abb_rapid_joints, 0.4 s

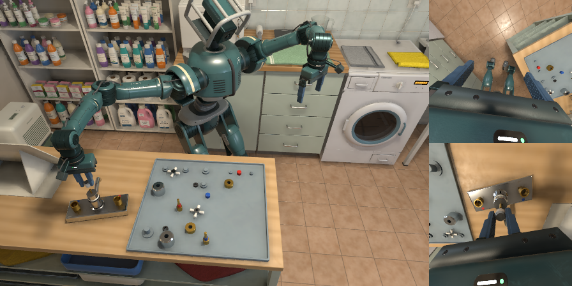R joints 60 112 -62 66 100 -95 -10, 171 -741 1032, -1 1 -100, -55 -84 0, 23. L joints 122 18 -96 69 -63 105 -127, 494 86 1192, 0 0 -100, 0 -100 0, 110. Torso joints 382. Base. Camera 995 -834 1837, -56 48 -68, 66 75 -2
T_ROB_R: MoveAbsJ [59.8,111.9,-62.2,65.6,100.0,-94.7,-9.9], vmax, fine, tool0;
T_ROB_R: g_MoveTo 22.5;
T_ROB_L: MoveAbsJ [121.9,17.9,-95.7,68.9,-62.9,104.7,-127.0], vmax, fine, tool0;
T_ROB_L: g_MoveTo 110.0;
Set_torso [382.0];
Set_base [0.0,0.0,0.0];

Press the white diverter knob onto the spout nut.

T_ROB_R: MoveAbsJ [60.2,112.0,-63.5,65.9,100.3,-93.6,-10.0], vmax, fine, tool0;
T_ROB_R: g_MoveTo 8.9;
Set_base [0.2,0.1,0.0];
